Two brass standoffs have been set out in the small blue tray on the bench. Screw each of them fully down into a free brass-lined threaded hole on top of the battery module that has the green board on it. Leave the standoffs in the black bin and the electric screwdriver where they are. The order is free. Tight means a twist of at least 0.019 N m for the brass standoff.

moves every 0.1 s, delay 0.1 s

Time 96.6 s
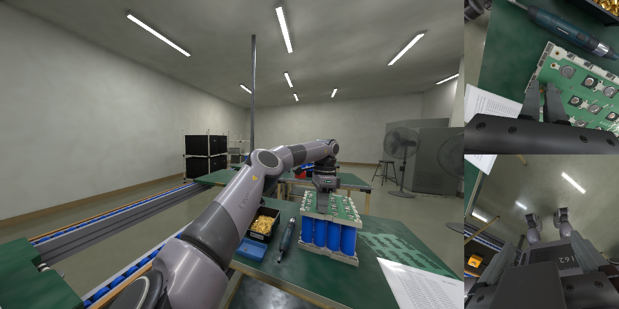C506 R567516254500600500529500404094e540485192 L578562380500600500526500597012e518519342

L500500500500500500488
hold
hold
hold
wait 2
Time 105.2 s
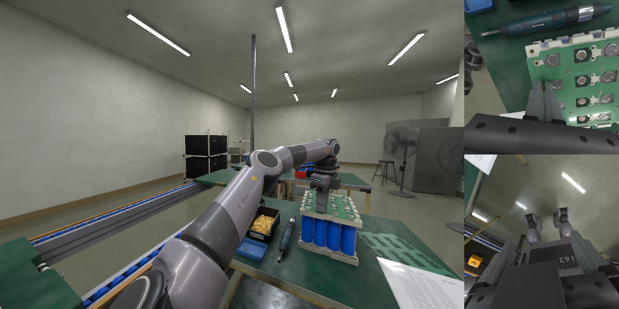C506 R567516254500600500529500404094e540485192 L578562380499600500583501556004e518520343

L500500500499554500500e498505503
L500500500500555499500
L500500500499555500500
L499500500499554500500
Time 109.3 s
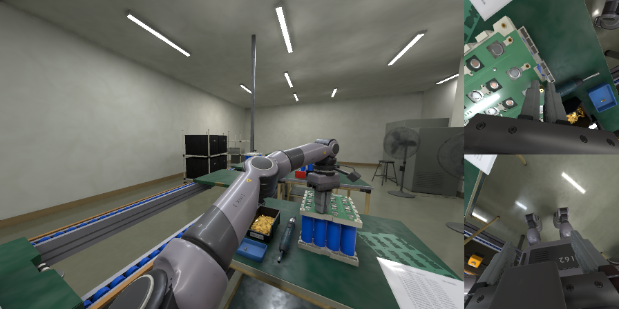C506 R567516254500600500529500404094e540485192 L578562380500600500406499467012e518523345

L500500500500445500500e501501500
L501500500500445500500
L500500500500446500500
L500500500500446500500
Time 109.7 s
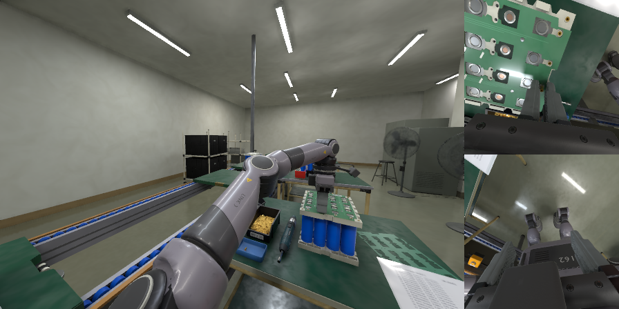C506 R567516254500600500529500404094e540485192 L578562380499600500469500405012e518523345

L500500500500446500500
L500500500501446500500
L500500500501446501500e500500499
L500500500500446501500
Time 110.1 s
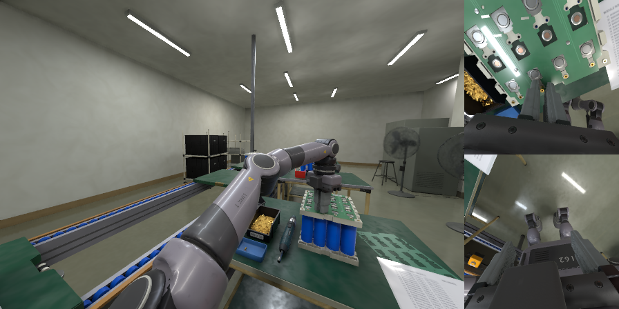C506 R567516254500600500529500404094e540485192 L578562380500600500537500407012e517521344

L500500500500446500500
L500500500501446500500
L500500500500446500500
L500500500500446500500
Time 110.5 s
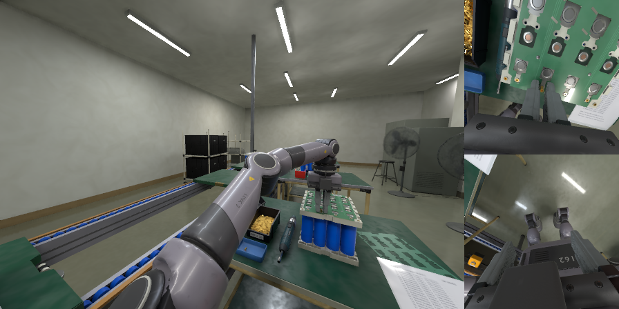C506 R567516254500600500529500404094e541485192 L578562380499600500596501472012e518521344

L500500500501446500500
L500499500501446500500e499500500
L500500500500446500500
L500501500500445500500
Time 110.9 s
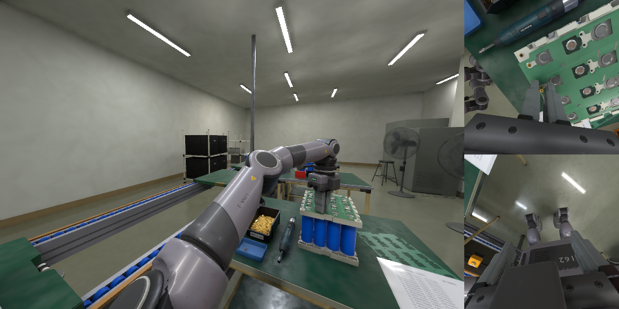C506 R567516254500600500529500404094e540485192 L578562380499600500591500541012e518520343

L500500500500445500500
L500499499500458500500
L500500500500480500500
L500500500500495500500
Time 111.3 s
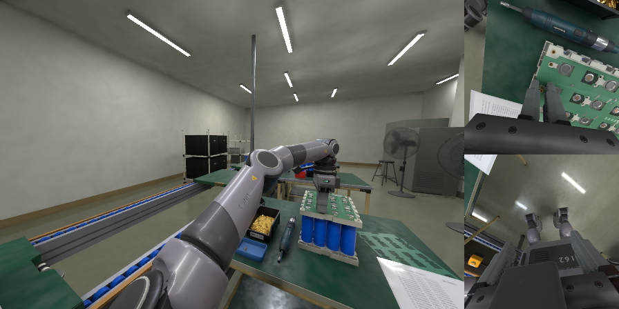C506 R567516254500600500529500404094e540485192 L578562380500600500530500595012e518519343

hold
hold
L500500500500500500488
hold
hold
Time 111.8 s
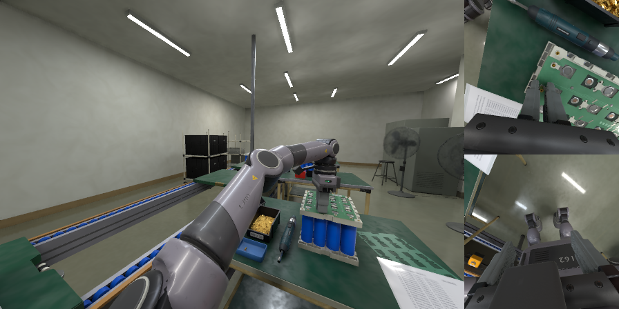C506 R567516254500600500529500404094e540485192 L578562380500600500525500597012e518519342

hold
hold
hold
L500500500500512500500
L500500500500533500500
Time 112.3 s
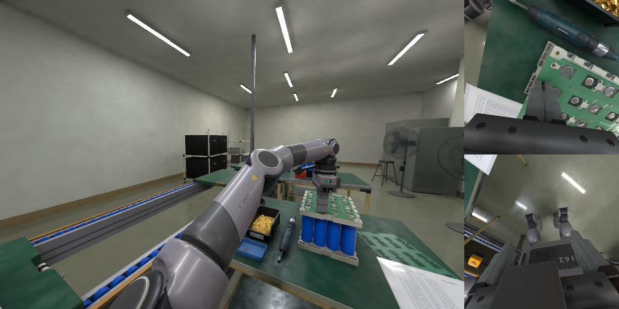C506 R567516254500600500529500404094e540485192 L578562380500600500526500597004e518519342

L500500500500548500500
L500500500500553500500
L500500500500554500500e499504503
L500500500500554500500
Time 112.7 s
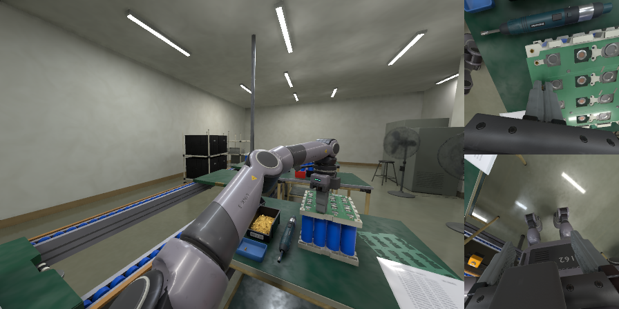C506 R567516254500600500529500404094e540485192 L578562380499600500583500556004e518519343

L500500500499553500500
L500500500499553500500
L500500500500554500500
L499500500500554500500
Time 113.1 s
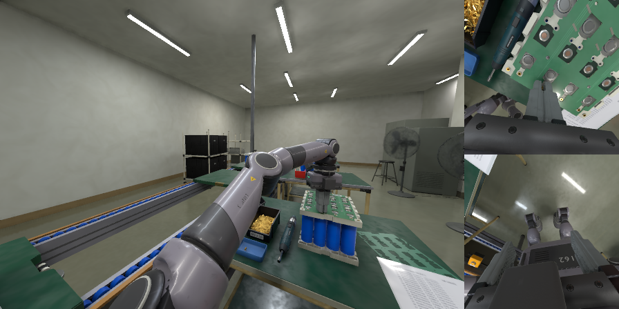C506 R567516254500600500529500404094e540485192 L578562380499600500598501480004e518521343

L499500500499554500500
L499500500499554500500e499504503
L499500500500553500500
L499500500500553500500
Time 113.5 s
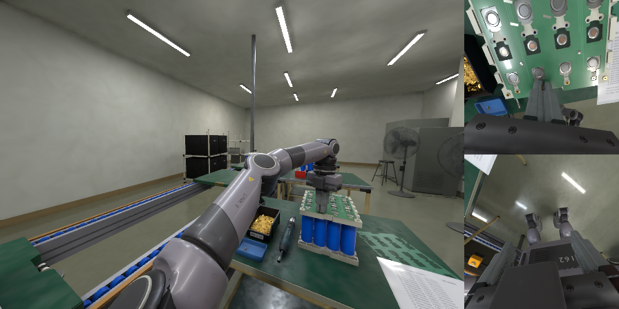C506 R567516254500600500530500404094e540485192 L578562380499600500562500421004e518522344

L499500500499554500500
L499500500499554500500
L499500500500554500500
L499500500500553500500e500504503
